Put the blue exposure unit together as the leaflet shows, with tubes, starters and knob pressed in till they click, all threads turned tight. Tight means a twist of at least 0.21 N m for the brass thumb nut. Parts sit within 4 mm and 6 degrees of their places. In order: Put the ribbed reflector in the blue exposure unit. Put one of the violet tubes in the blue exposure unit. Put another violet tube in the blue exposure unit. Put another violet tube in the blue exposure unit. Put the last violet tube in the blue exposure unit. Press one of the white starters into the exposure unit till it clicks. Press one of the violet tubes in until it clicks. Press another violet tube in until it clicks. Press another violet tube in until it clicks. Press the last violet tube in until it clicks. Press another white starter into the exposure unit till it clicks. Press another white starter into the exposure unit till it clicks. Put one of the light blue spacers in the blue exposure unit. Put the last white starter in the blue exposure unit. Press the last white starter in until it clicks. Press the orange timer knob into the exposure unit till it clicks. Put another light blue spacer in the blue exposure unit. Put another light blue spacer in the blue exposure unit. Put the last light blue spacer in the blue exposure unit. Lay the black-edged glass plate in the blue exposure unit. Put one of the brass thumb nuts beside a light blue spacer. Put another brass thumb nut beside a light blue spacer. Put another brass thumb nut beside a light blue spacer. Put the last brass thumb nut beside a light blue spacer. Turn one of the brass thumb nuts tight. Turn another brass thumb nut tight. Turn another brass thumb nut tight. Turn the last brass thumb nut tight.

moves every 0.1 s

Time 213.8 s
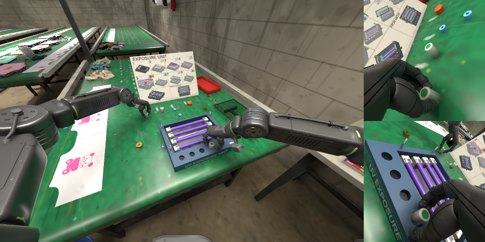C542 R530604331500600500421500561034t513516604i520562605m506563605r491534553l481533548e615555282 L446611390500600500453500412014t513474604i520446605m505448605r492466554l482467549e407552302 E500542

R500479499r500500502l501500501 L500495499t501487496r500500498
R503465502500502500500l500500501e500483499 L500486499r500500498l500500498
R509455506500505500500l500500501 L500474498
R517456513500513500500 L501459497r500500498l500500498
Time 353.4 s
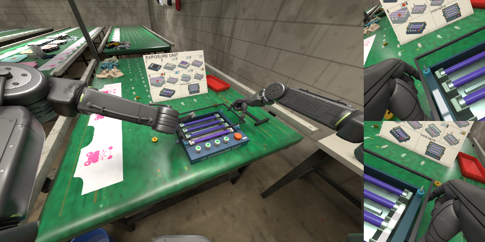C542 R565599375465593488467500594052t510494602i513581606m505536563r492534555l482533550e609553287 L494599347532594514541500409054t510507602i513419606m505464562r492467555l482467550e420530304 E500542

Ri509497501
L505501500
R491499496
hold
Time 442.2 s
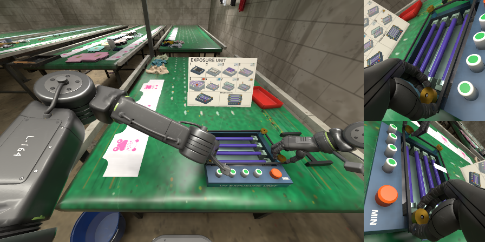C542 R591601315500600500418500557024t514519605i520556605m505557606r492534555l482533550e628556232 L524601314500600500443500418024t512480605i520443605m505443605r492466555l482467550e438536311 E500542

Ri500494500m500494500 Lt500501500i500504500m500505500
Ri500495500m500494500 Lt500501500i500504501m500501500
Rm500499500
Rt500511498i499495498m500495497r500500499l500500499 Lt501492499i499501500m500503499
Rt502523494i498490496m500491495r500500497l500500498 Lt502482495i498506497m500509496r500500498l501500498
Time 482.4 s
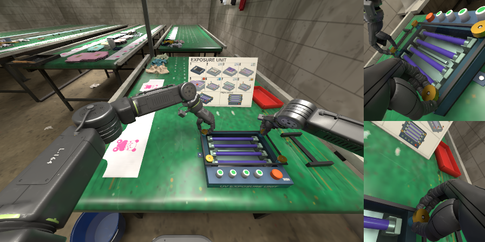C542 R591601348500600500542500591018t513523604i521552605m504556605r491536547l482535543e624555263 L524601348501600500403501525018t514476604i519443605m505448604r491464547l482465542e443557312 E500542

R501498498500505500500 L499499494500505501500
R501498499500505500500m501487494 L499499495500505501500
R501498499500506500500 L499499495500506501500
R499498498500499500500 L499499498500499500500
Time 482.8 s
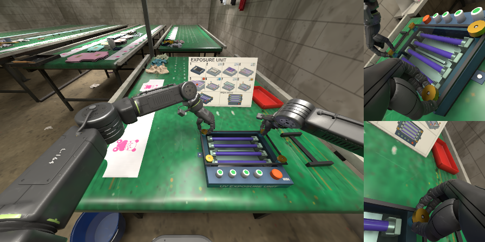C542 R591601348500600500546500589018t513523604i521552605m504555604r491536547l482535543e624555263 L524601349500600500405500530018t514476604i519443605m505448604r491464547l482465542e444557312 E500542

Lt497474489
hold
L499499497500500500500
Rt509528488i496486495m500485494
R499498499500502500500
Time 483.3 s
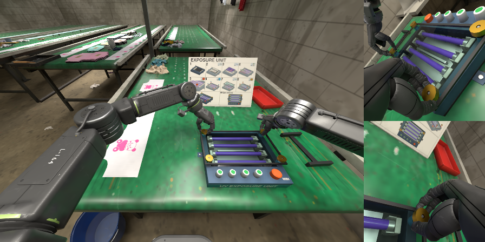C542 R591601348500600500543500590018t514524604i521553605m505556605r491536547l482535543e624555263 L524601349501600500404501527018t514476604i520443605m505448604r491464547l482465542e443558312 E500542

R500498499500504500500
R501498499500507500500
R501498499500509499500
R501498499500509499500
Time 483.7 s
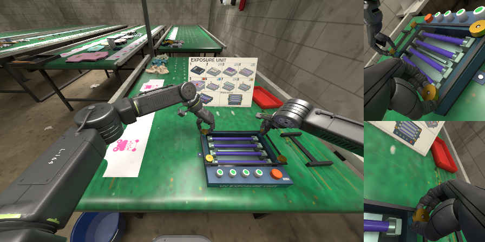C542 R591601348500600500549500587015t520527603i521552605m504556605r491536547l482535543e624555264 L524601349501600500404501527018t514476604i520442605m505448604r491464547l482465542e443558312 E500542

R501498499500510500500 Lt496475490i498517494
R502498498500510500500t498521491m500484492
R501499497500510500500t493521491i497487495m500485494e497493508 Le502502500
R501498495500510500500t491511495m500486494e496486508 Le502502500
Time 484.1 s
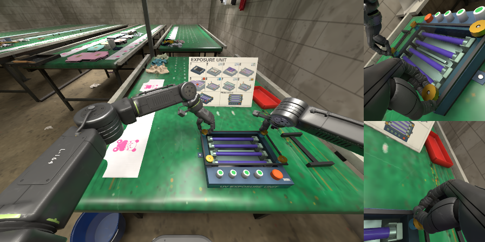C542 R591601349500600500558500581000t525542598i520548604m504554604r491536547l482535543e623555266 L524601348501600500404501527018t513475604i519442605m505448604r491464547l482465542e443558312 E500542

R501498495500511500500m500486495e495479509
R501498495500512499500t492510495i498488495m500485494e494476510
R502498495499512499500t492511495m500484494e493477511
R502498494499510499500e493481510
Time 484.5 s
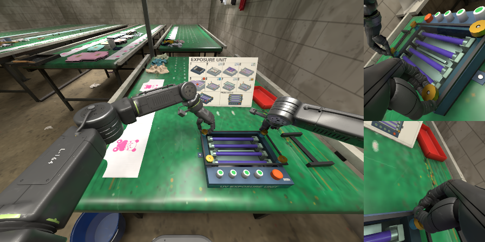C542 R591601349500600500568500574000t524541599i521547604m504554605r491536547l482535543e621547269 L524601348501600500404501527018t513475604i519442605m505448604r491464547l482465542e443557312 E500542

R502498494500507500500e496488505
R502498494500504500500t492513494i497488496m500483493
Lt495476490
hold
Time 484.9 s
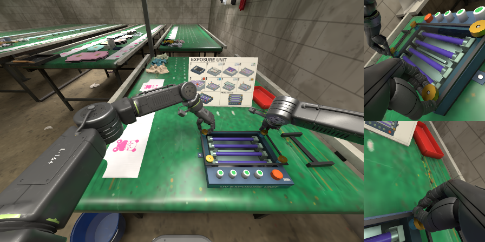C542 R591601349500600501571499571000t524541600i521547605m503554606r491536547l482535543e620544270 L524601348501600500404500527018t513475604i519442605m505448604r491464547l482465542e443557312 E500542

R502499494t492514492i496487494m501482492
hold
Rt493511494i497490495m501484493 Lt505483494i498518494m500506497
R502498493t491496502i499500499m501495497r500500501l501498502 Lt508482494i498521493m500508497
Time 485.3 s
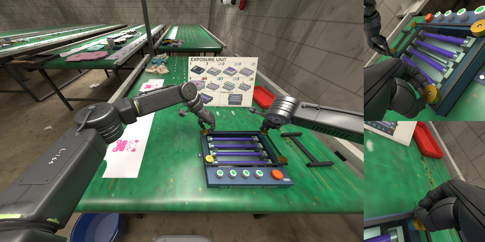C542 R591601349500600501571500571000t525543599i521547605m504552605r491536547l482535543e620544270 L524601348501600500404501527000t504460598i519446604m505451603r491464547l482465542e443557311 E500542

Rt490478505i500511500m501507499r500499505l500499504 Lt512485494i499515496m499509496
R500498493t490472506i499516501m501512500r500498508l500499504 Lt511487495i499515496
Rt488467505i499515500m501513500l500499503 Lt511486494m499509496
Rt485463505i499509500m501507500l500500501 Li497516495
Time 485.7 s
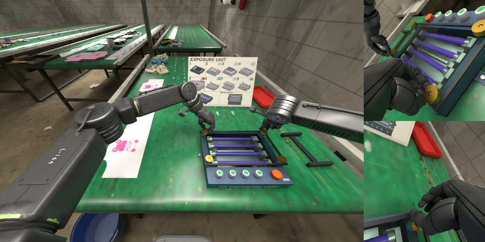C542 R591600349500600501571499570013t527537599i520561605m505562605r492534554l482533547e619544270 L524601348501600500404501527000t504459599i520446605m504454603r491464547l482465542e443557311 E500542

Rt482462504i500503500m500502500l500500501 Lt511486493i497517494m500508496
Rt481470499r500500501l500500501 Lt511486493i497518494m501509496
R499499498500492500500t495499500
R498498499500478500500t502511501l500500501
